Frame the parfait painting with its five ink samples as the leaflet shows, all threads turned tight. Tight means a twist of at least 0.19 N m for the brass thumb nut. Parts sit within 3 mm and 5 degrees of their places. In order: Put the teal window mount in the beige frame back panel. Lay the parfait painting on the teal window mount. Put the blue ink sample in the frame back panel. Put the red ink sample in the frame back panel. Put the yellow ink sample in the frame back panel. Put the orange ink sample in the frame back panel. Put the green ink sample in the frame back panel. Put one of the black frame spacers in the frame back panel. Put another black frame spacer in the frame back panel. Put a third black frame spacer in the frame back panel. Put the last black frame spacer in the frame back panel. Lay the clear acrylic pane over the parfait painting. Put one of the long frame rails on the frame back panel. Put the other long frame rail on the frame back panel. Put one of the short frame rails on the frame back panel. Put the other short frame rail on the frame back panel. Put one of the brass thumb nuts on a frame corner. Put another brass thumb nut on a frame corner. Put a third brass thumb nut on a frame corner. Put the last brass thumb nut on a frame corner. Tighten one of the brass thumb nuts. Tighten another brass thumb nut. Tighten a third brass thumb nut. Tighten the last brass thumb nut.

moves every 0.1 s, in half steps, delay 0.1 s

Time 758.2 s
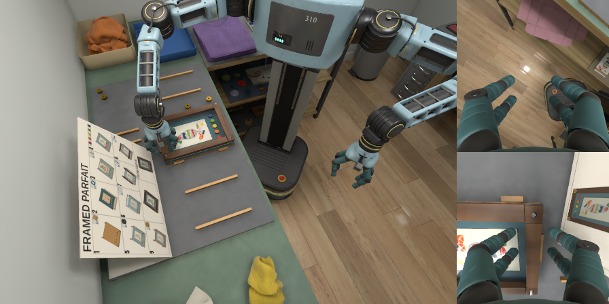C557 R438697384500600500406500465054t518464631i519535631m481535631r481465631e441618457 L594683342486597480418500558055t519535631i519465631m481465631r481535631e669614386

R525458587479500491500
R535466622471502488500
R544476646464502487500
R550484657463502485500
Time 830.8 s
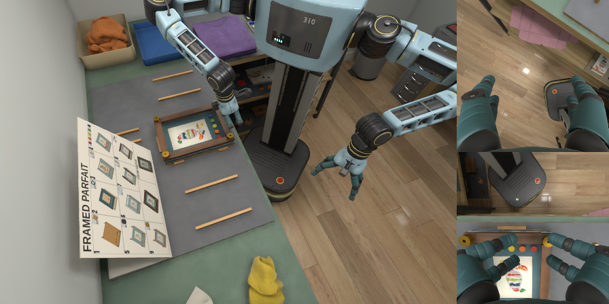C557 R500686405515599504530500405038t519473612i519527612m481527612r481473612e445605458 L579683335483597482427500568112t519566631i519434631m481434631r481566631e659615369

B513511428
B514512422
B514512418
B514512417
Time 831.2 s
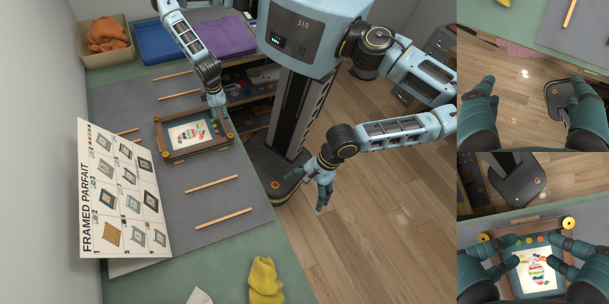C557 R491686412515599502512500401038t519473612i519527612m481527612r481473612e447605472 L556683329480597486441500581112t519566631i519434631m481434631r481566631e644615351

B514512417
B514512419
B513512423
B512511429
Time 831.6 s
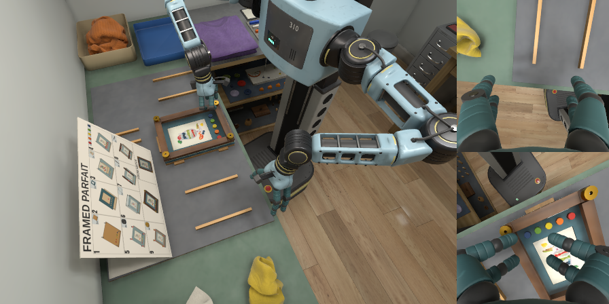C557 R481686426515599498486500401038t519473612i519527612m481527612r481473612e455605497 L522683329477597491464500593112t519566631i519434631m481434631r481566631e609614324

B511510436
B510508444
B508507454
B506505466
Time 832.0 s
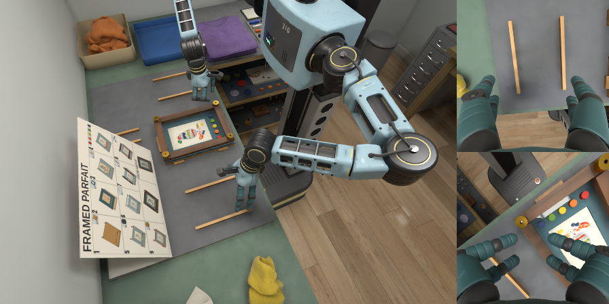C557 R477686435514599495470500405038t519473612i519527612m481527612r481473612e463605510 L502683333476597495479500598112t519566631i519434631m481434631r481566631e587614314

B503504478
B501502490
hold
hold
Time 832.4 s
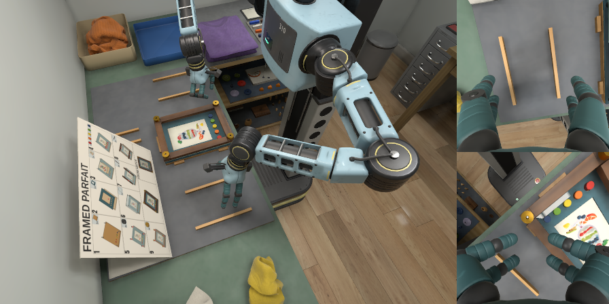C557 R476686438514599495466500406038t519473612i519527612m481527612r481473612e466605513 L497683334476597496483500599112t519566631i519434631m481434631r481566631e581614312

hold
hold
R506512500503488507500 L491492510499482498500t500489500i500511500m500511500r500489500
R513526499504472516500 L482486520501464497500t500488500i500512500m500512500r500488500
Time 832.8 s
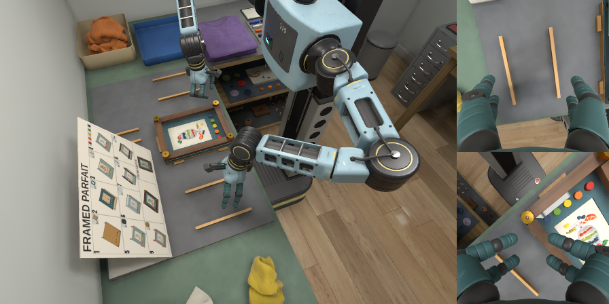C557 R476687438514599495467500405038t519473612i519527612m481527612r481473612e465605512 L497683334476597495481500598112t519564631i519436631m481435632r481564631e581615312

R523546497506454526500 L469482535502436495500t500488500i500511500r500489500
R526556496505444533500 L458486544503418492500t500489499i500510499m500510499r500489499
R526554496502446532500 L449490549503406492500t500488498i500511499m500510499r500489499
R520540496500456526500 L443492552504400494500t500488493i500511497m500510498r500489496
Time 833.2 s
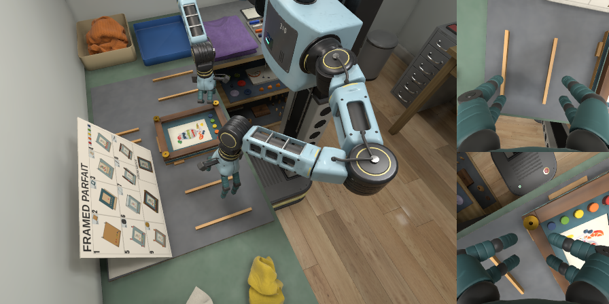C557 R479694437500600500492500400038t519473612i519527612m481527612r481473612e464606506 L491681339482598489448500585086t519550631i519448631m481448631r481551631e572617312

R513524499500474515500 L443494550507398495500t500485485i500512489m500511491r500487488
L441494551507398495500t500484483i500516484m500514485r500483482e390520528
R505502502499496503500 L440498549507398497500i500515484m500516483r500485484
L439498545507398497500t500495494i500509490r500495493
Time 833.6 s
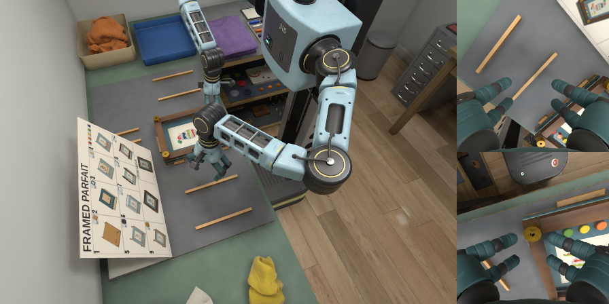C557 R481698437491600499508500400038t519473612i519527612m481527612r481473612e463608500 L481680347494599486409500541050t519531616i519464621m481463622r481534619e552623314

L438498543508398499500t500498498i500505494m500505494r500496495
L438496539509398501500i500500499m500499500r500499499
L437496537508400503500t500497499i500504499m500503500r500494497
L438496534509400505500t500500499i500501500m500501500r500499500
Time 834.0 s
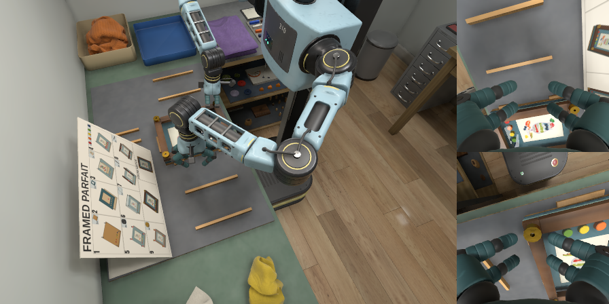C557 R481698437491600499508499400038t519473612i519527612m481527612r481473612e463608501 L469680355503600491403501475039t519527612i519471613m481470614r481528613e534626323

L440498533509398505500t500498499i500504498m500505498r500497499
R501500502 L441498531508398508500t500501501i500500499m500501498r500501500
L442498528506398508500t500501501r500501499
L442496526504400509500
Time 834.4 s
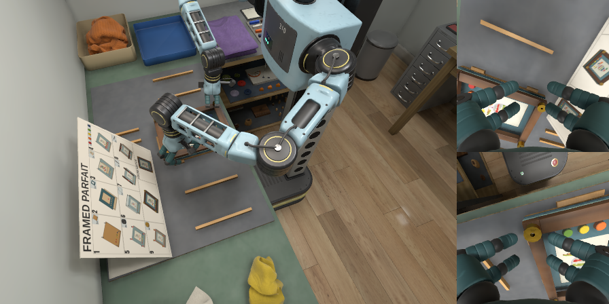C557 R481698437491600499508499400038t519473612i519527612m481527612r481473612e463608501 L458680360504600497435500424037t519527612i519473612m481473612r481527612e526628329

L445496525504398509500
L446496522504398509500
L450500521502398510500
L453504522500400511500
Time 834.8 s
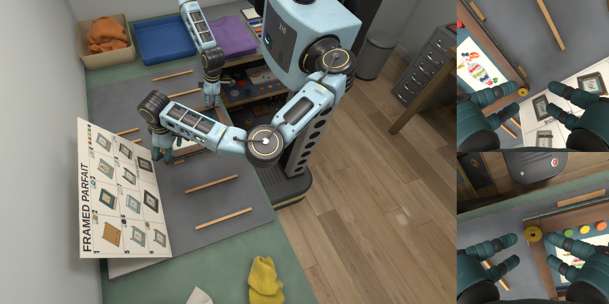C557 R481698437491600499508499400038t519473612i519527612m481527612r481473612e463608501 L449680364499600501489500401038t519527612i519473612m481473612r481527612e520630336

L455514523498400512500
L457528522496400510500
L463556520496406510500
L469580519497416508500
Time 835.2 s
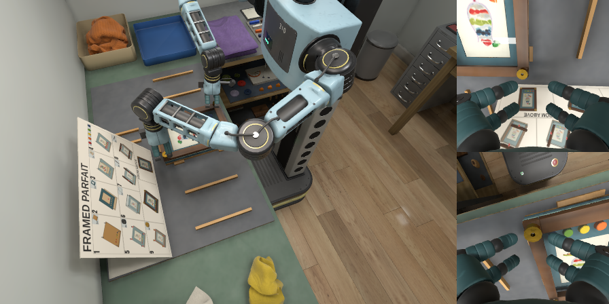C557 R481698437491600499508499400038t519473612i519527612m481527612r481473612e463608501 L441684368495600497546500411038t519527612i519473612m481473612r481527612e515632343

L479588513496442506500
L490578508497466503500
L499550503
hold
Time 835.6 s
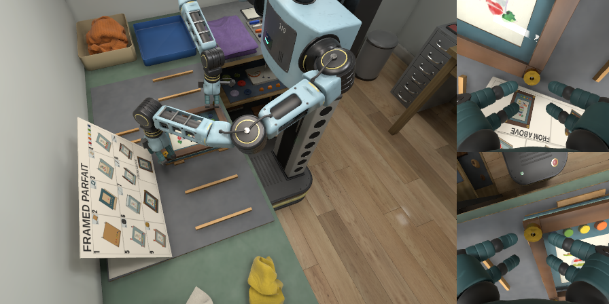C557 R481698437491600499508499400038t519473612i519527612m481527612r481473612e463608501 L437698369494600494568499427038t519527612i519473612m481473612r481527612e514637349

L504506498501500502500
hold
hold
hold
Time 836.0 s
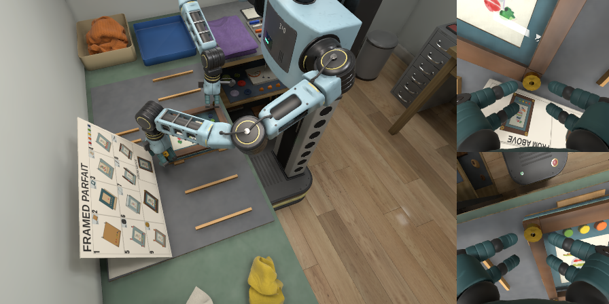C557 R481698437491600499508499400038t519473612i519527612m481527612r481473612e463608501 L438699369493600494569500427038t519527612i519473612m481473612r481527612e514637348

hold
R503504501503502501500t500510497i500491497m500491497r500509497 L501504502t500491497i500508497m500508497r500490498
R503510501503504501500 L499508503500502500500
R503512501503506501500t500509498i500491498m500491498 L499510503500504500500i500508497m500508497
R500510500t500506500i500494499m500494499r500506499 L498508501t500494499i500507499m500507499r500493499
R500506500500504500500t500502500 L501504502500504500500i500506499m500506499
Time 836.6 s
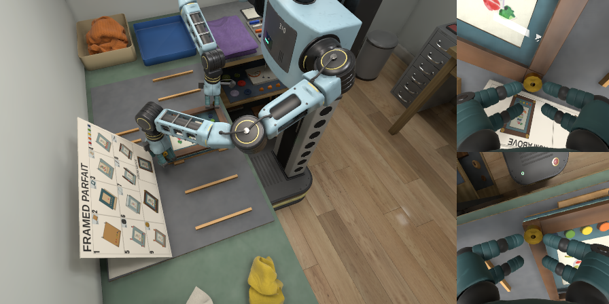C557 R481700437490600500506501400020t519482609i519519609m481519609r481481609e462609499 L437700369493600494568500426022t519519609i519480609m481480609r481518610e514637349

Rt500502498i500496497m500496497r500505497 L503502501500504500500t500499499i500502499m500502499r500497498
R502502499500504500500 Lt500498498i500503497m500502497r500497497
R500502500500504500500t500503499i500495498m500496498r500504498 L501502502500504500500t500496498i500505497m500503498r500495497
R503502501t500503499m500498499r500502499 Lr500496498
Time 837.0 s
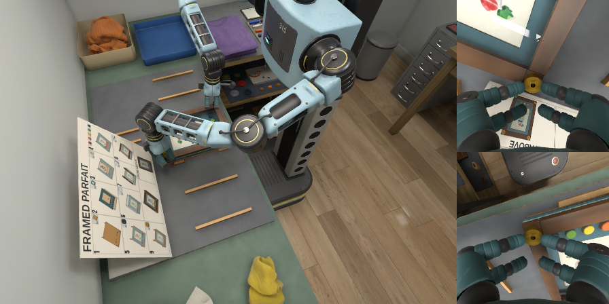C557 R481700437491600500504501400017t519483608i519517608m481515607r481485607e462609499 L437700369493600494566500425018t519517608i519483609m481484608r481514608e513637350

R503502503498512501500 L502500504499512503500
R504502509498550501500 L499502509499550503500
R504504516500596500500t500503499m500499500r500501500 L495502515501596502500t500497499i500504499m500502500r500499500
R508504520500630500500i500496498e502524506 L496502521500630500500i500505498m500502499r500498499
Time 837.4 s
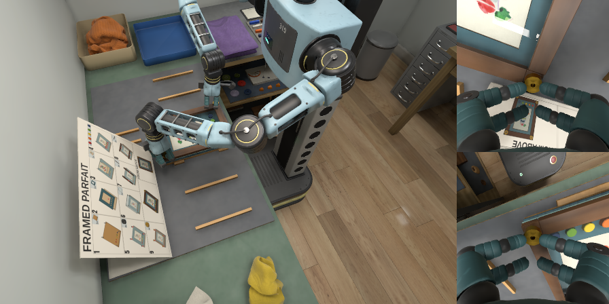C557 R481700438491600501488500401015t519484608i519516608m481513607r481487607e462610501 L437700370492600495554500416015t519516608i519484608m481487607r481511607e514637349

R513504521500642500500t500504499i500495498m500498499r500502499 L499502524500644500500t500496498m500503499
R518504518501646502500m500498499r500502499 L504502524498648501500t500495498i500506497m500503498r500497499
R521504515503646501500i500494497m500497499r500503499 L508504525501648502500m500502499r500498499
R524504510502648499500t500505498i500493496m500497499r500503499 L514504522501648502500i500506498r500499500
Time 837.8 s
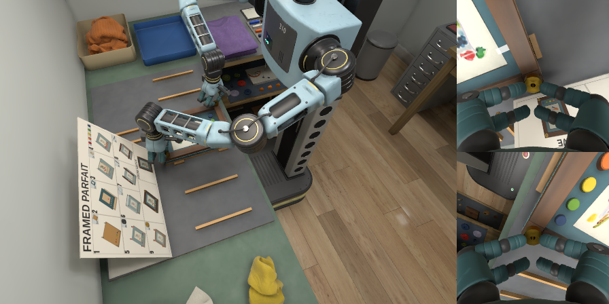C557 R483700441495600507419500441015t519485608i519516608m481512606r481488606e463614503 L436700374492600502474500403015t519516608i519485608m481490606r481509606e513636349

R525504507502648499500 L517504519501648502500t500496499i500505499m500499501r500501501
R526504500500648500500i500493497m500499500r500501500 L521504515501648502500i500504499m500498501r500502501
R524504496503646501500t500504499m500500501r500499501e505526511 L524504512500648500500t500497499m500498502
R522504491502646499500i500495498m500502501e506524508 L526504506502648499500i500503499m500498501r500502501
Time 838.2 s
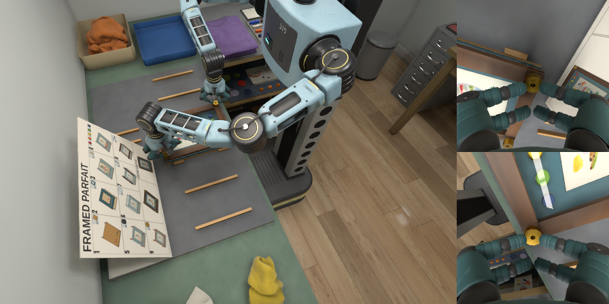C557 R487700442503600508403501523015t519485608i519516608m481509605r481491605e464620506 L439700377496600508410500457015t519515609i519484608m481489606r481509606e513634348

R521504487502646499500t500503499m500502501r500498501 L526504500502648499500t500498499m500498501r500502501
R517504484500648500500i500496498m500503501r500498501 L526504496502648499500i500502499
R514504481500648500500i500496499m500502501r500498501 L524504490500646500500
R509504479501648497500r500498501 L521504487500646500500i500503499
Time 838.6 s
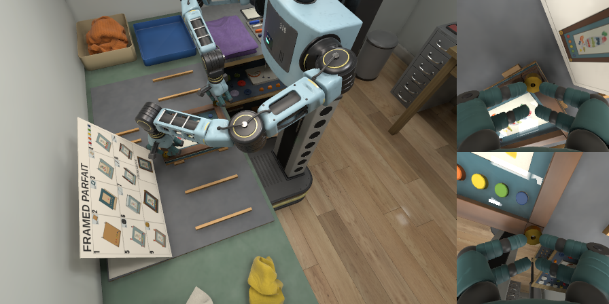C557 R490700439508600504453500589015t519485608i519516608m481511607r481489607e465624508 L443700378504600508409500541015t519515608i519484608m481487607r481511607e512633348

R504504479501646497500 L518504482502648499500t500497499i500504499m500501500r500499500
R500506478499646498500t500503499e508524510 L513504479502648499500
R493506479500646500500 L510504476502648499500
R490506482500648500500 L503504475500648500500
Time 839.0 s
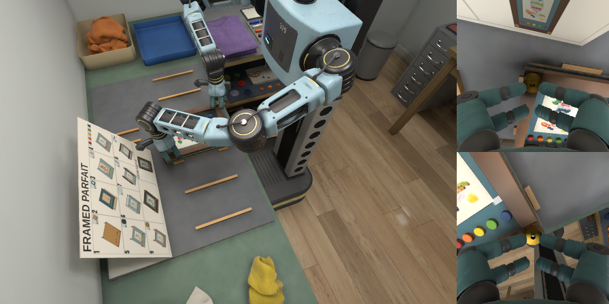C557 R491700435508600496536501593014t519485608i519516608m481512607r481488607e466628509 L446700374509600502472500596015t519515608i519484608m481488607r481510607e512631348

R485506485499648498500r500501500 L498504475500648500500
R482506488499648498500 L493504477500648500500t500498499i500504499m500499500
R480506493499646498500 L487504479499648498500r500501500
R480506498500646500500e511528506 L483504485499648498500i500503499
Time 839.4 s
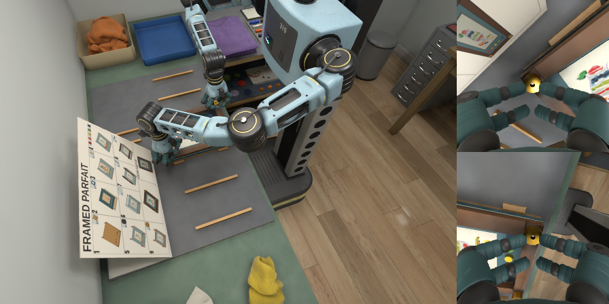C557 R488700433503600491594500533014t519485608i519516608m481512607r481488607e468633511 L445700370507600495555500584015t519515608i519484608m481488607r481510607e512629347

R479506502500648500500e511526506 L480504489499648498500t500498500
R480506508498648501500e513526505 L478504494500648500500
R483506511498640501500e513528505 L478504498498640501500t500497499i500504499m500501500r500499500
R489506509498600501500 L485504500498600501500
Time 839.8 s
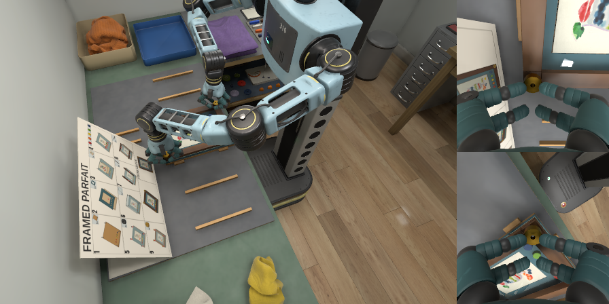C557 R484700433495600492587501450014t519485608i519516608m481512607r481488607e470637511 L442700368501600491599500513015t519515609i519484608m481487607r481511607e511628347

L494504500498554501500
hold
L500504500
Lt500498499m500499500r500501500
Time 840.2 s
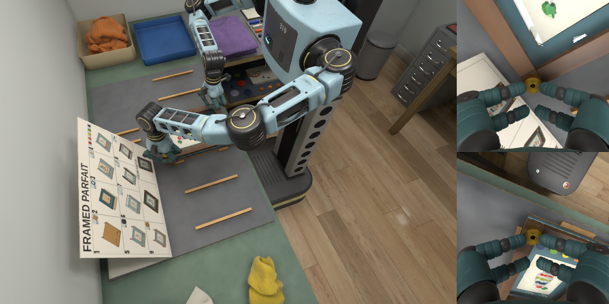C557 R482700434493600494566500425014t519485608i519516608m481512607r481488607e471639512 L440700368498600491598500479015t519515608i519484608m481488607r481510607e511627347

Li500503500
Rt500502499i500497499 Li500502500
Rt500501500i500499500 Lt500499500i500501500m500501500r500499500
Rt500499500i500501500m500501500r500499500 L502504499500498500500t500501500i500499500m500499500r500501500
R502504499500494500500t500497500i500504500m500503500r500497500 L502504499500494500500t500503500i500496500m500497500r500503500
R504504498500482500500t500494500i500506500m500506500r500494500 L504504498500482500500t500506500i500494500m500495500r500505500
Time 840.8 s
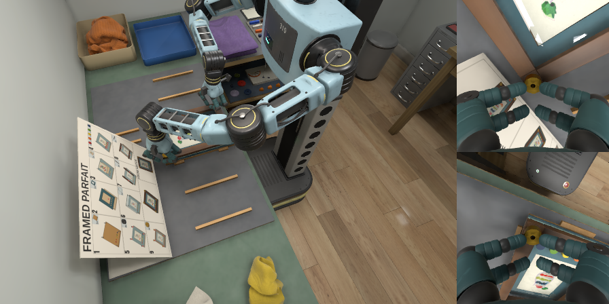C557 R482700434493600494566500425015t519484607i519516608m481513607r481488607e471639512 L440700368498600491598500480015t519516608i519484607m481487607r481511607e511627347

R510504494500444500500t500492501i500509501m500508501r500491501 L513504499500442500500t500509501i500491501m500492501r500510501
R516502491498402501500t500492501i500508501m500507501r500492501 L520502500498398501500t500509501i500495501m500493501
R522500491498370501500t500497501i500504501m500505501r500494501 L526498504497366499500i500498501r500507501
R524498494498358501500t500500501i500500501m500503501r500497501e487468495 L525498509499354498500t500500501m500497501r500504501
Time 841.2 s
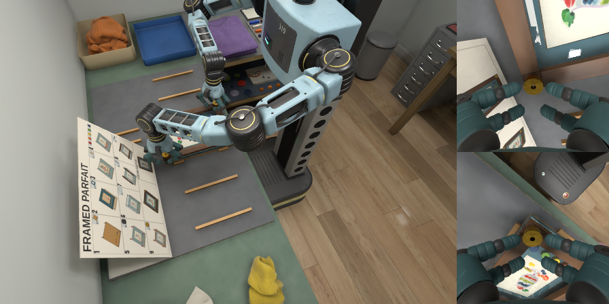C557 R484701433496600491593500463032t519476609i519524609m481521608r481479608e470637511 L442701368502600491596500528031t519525609i519477608m481479608r481520608e511628347

R526500500500354500500m500502501 L523498514500350500500t500498501m500498501
R525498503500354500500r500499501 L518500518500350500500
R523500508500354500500 L515498520500350500500t500499500
R522498512500354500500 L510498524500350500500
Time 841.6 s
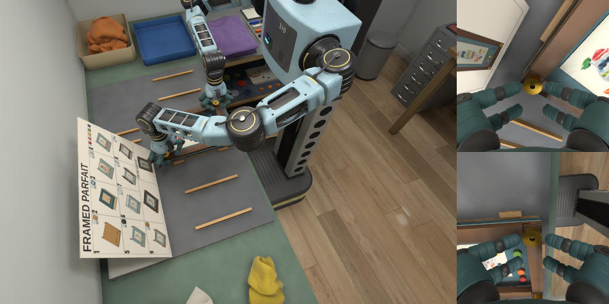C557 R488701433504600492588500547029t519477609i519523609m481522609r481478609e468632510 L445701371509600496540500592029t519523610i519478609m481478609r481522609e511630348

R518500518500354500500e487468490 L506498524500350500500
R515500520500354500500 L499500524500350500500
R509500522500354500500 L494500522500350500500
R506498524500356500500 L491500521500350500500
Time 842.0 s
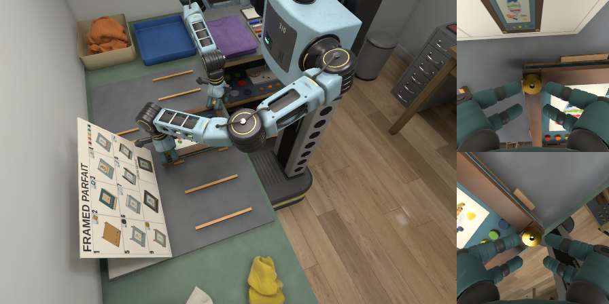C557 R491701436509600498522500598029t519477609i519523609m481522609r481478609e466627508 L445701375508600504454500589029t519523609i519478609m481478609r481522609e512632348

R499498524500356500500 L485498517500350500500
R495500524500354500500 L482498514500350500500
R490500522500354500500 L480498508500350500500
R486500519500354500500e491470484 L477500503500350500500e501516508
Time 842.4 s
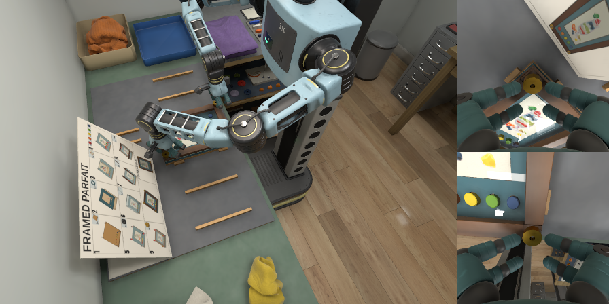C557 R490701440508600505441500580029t519477609i519523609m481522609r481478609e465623507 L442701378502600509402500520029t519523609i519478609m481478609r481522609e512633348

R482498514500354500500 L480500498500350500500
R480498508500354500500 L479500491500350500500
R480500504500354500500 L482500488500350500500
R478500500500354500500 L484498483500350500500
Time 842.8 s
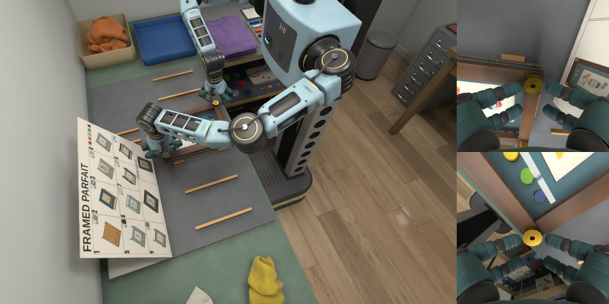C557 R486701442501600509400501507029t519477609i519523609m481522609r481478609e463618505 L438701377494600507423500437029t519523609i519478609m481478609r481522609e513635349

R478500494501354502500 L490498480500350500500
R480498489501356502500e494470481 L495498478500350500500
R485498485501356502500e495470478 L501500476500350500500
R488498481500354500500e495468483 L505498476500350500500
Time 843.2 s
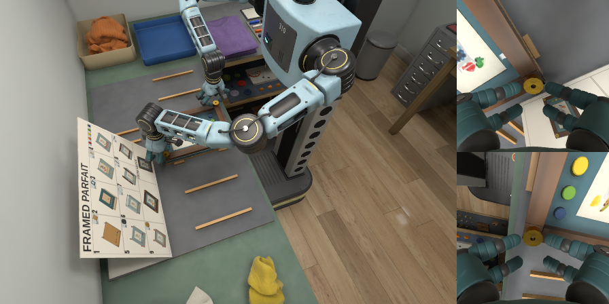C557 R483701441493600507429500429029t519477609i519523609m481522609r481478609e463613502 L436701373491600500500500400029t519523609i519478609m481478609r481522609e513636349

R492498480500354500500e498470484 L510498476500350500500e500502504
R494500481500362500500 L513498479500358500500e499508507
R498500486500402500500 L510498487498400501500
L507498495500448500500
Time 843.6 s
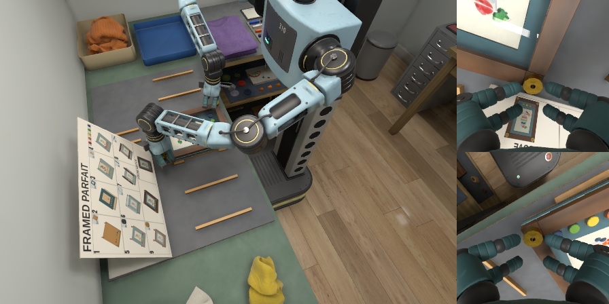C557 R481701437491600500501500400029t519477609i519523609m481522609r481478609e462609499 L437701369493600494573500431029t519523609i519478609m481478609r481522609e514637349

hold
L503500501500496500500
hold
hold
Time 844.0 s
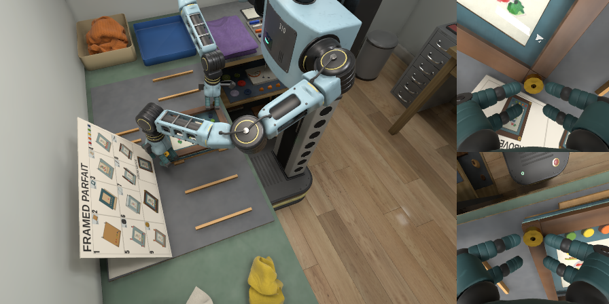C557 R481701437491600499508500400029t519477609i519523609m481522609r481478609e462608499 L438701369494600493578500437029t519523609i519478609m481478609r481522609e514638349

Rt500505500i500495500m500495500r500505500 L503500501500504500500t500495499i500505500m500505500r500495500
R500498500500502500500 L503500501500506500500
R500498500500504500500t500505500i500495500r500505500 L503500501500506500500t500495500m500505500
R501498502500506500500t500505500i500495500m500495500r500505500 L503498501500506500500t500501500i500505500m500505500r500495500
R501500502500506500500t500503498i500496497m500497498r500503498 L503498501500506500500t500498498i500503498m500503498r500497498
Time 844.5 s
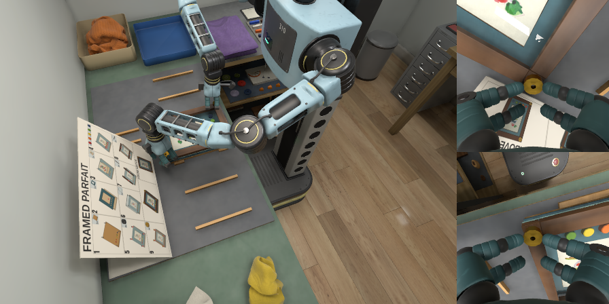C557 R481701437491600500507500400022t519481610i519519609m481518609r481482609e462608499 L438701369494600493576500435022t519519609i519481609m481482609r481518609e514638349

R502500504500514500500t500507495i500490493m500491494r500509494 L501500502500514500500t500493495i500510493m500509494r500491494
R504500509501552502500t500510492i500484488m500487490r500513490 L499500507500554500500t500488492i500515488m500513489r500487489
R506500515501596502500t500507495i500488492m500492494r500509494 L495500513500598500500t500491495i500513491m500511492r500489492
R510502520500630500500t500506498i500490496m500496499r500504499 L493502520498634501500i500511494m500506497r500494497
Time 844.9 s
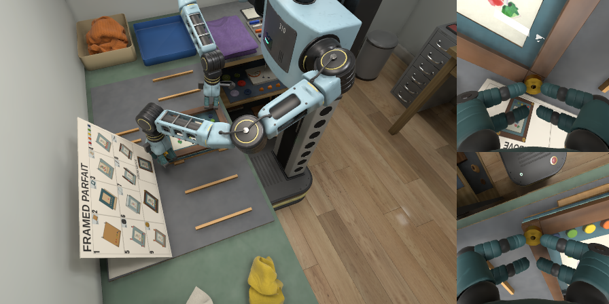C557 R481701438491600501490500401015t519485607i519516607m481508603r481492603e462610500 L437701370493600494564500423015t519516607i519485606m481492602r481508602e513637349

R515502520500642500500t500507497i500489495m500499502 L497502523498646501500t500492496i500512493m500503501r500498501
R518502518500646500500t500506498i500491496m500500502r500500502 L502502525501650502500t500492497i500511495m500501502r500499502
R521504515500646500500i500492497m500501502r500499502 L506502524501652502500t500493497i500510495
R525504509500646500500t500505498i500493497m500502502r500498502e504526509 L512502523501652502500t500494498i500509496m500499501r500500501
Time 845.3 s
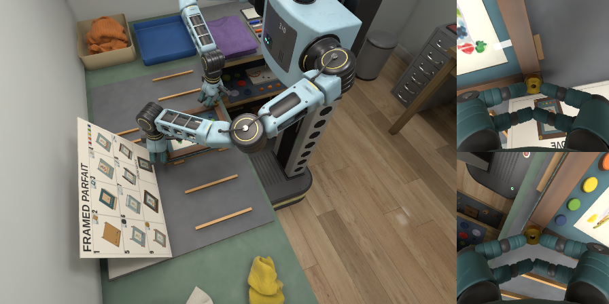C557 R483700441494600507427500431015t519485608i519515608m481507604r481493604e463614502 L436701373491600500496499400014t519516607i519485607m481494603r481507603e513636349

R526504504502646499500t500504499i500495498m500503502r500497502 L516504522501652502500t500495498i500507496m500498501r500501501
R526504500502648499500t500503499i500496499m500503502r500497502 L520504516500650500500t500496499i500506498m500497502r500503502
R526504494502648499500t500502500m500503502r500497502 L522504512500650500500i500505498m500497502r500503502
R524504490502646499500i500497500m500503502r500497502 L525504507500650500500t500497499i500504498r500503502
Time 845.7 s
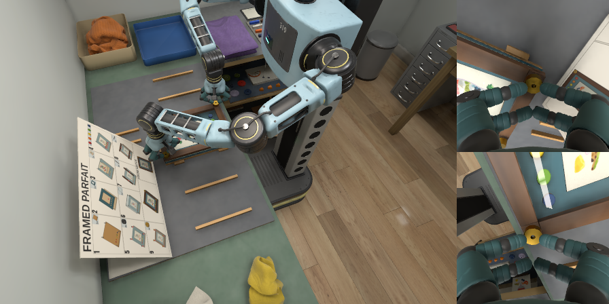C557 R487700442502600509402500521015t519485608i519516608m481510606r481490606e464619506 L439700377495600508414500449014t519516608i519485608m481492605r481508605e513634348

R520504485502646499500 L526504504502652499500m500498501
R516504482502646499500 L525504498502652499500r500502501
R513506479500646500500e508528508 L526504494502652499500i500503499
R508506477500646500500e506522508 L523504488502650499500i500504498
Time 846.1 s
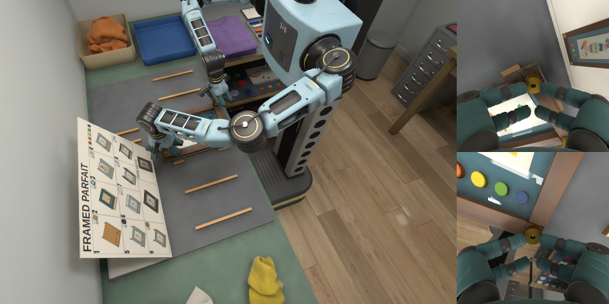C557 R491700440508600504452500588015t519485609i519516609m481512607r481488608e465624508 L443700377503600508406500535014t519516608i519485608m481490606r481511606e512633348

R503506477499646498500 L519504483502650499500
R497506477499646498500 L516504480500652500500t500497499i500505498r500499500
R493506479499646498500 L510504478500652500500m500501500
R488506481499648498500 L506504478500652500500
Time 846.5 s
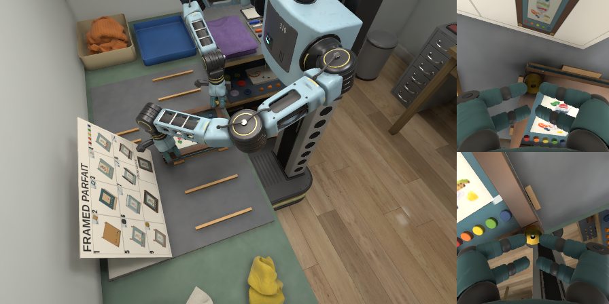C557 R491700435508600496534501594015t519485609i519516609m481512608r481488608e466628509 L446701374508600503467500595014t519516608i519485608m481489606r481511607e512631348

R485506485499648498500 L502504478499650498500
R482506488499648498500e511528506 L495504478499652498500
R480506493499646498500e511526506 L490504480499652498500
R478506498500646500500e511526506 L487504484500652500500m500499500r500501500
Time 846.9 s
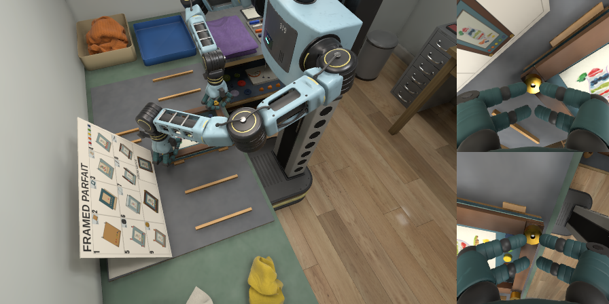C557 R488700432503600491594500535015t519485609i519516609m481512608r481488608e468633510 L445701370508600495552500585014t519515608i519485608m481490606r481510606e511629348

R477506503500646500500e512528508 L482504488500650500500t500498500i500504499m500499501
R480506508498646501500e514530507 L480504493500650500500
R481506512498638501500e514528507 L480504498497644499500m500499501
R489506509498600501500 L487506499498604501500
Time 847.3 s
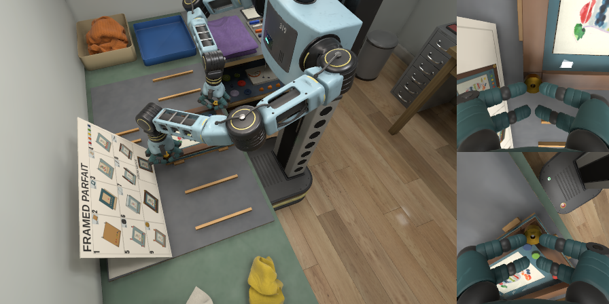C557 R484700433495600492588501453015t519485609i519516609m481512608r481488608e470637511 L442701368501600492599500514014t519515608i519485608m481489607r481511607e511628348

L494506500
Lr500500501
hold
R503506501
